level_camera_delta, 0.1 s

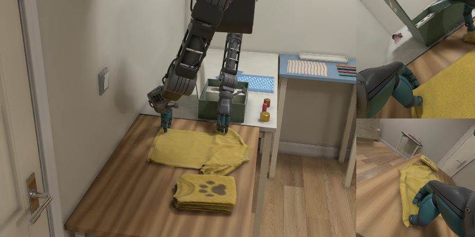R 237 947 1850, -2 100 -6, -20 -6 -98, 30, tips 14 25 124, 21 69 125, 4 69 125, -12 70 122. L -36 950 1850, 0 100 -3, -20 -3 -98, 28, tips 15 -25 124, 21 -67 125, 4 -69 125, -12 -69 122. Base. Camera 965, 1 44 90, 100 -2 0

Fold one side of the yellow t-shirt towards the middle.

R499499499500500500501t501499500i500500500m500500501r500500500 L500497499500500500499t500500500i500499500m500500500r500500500
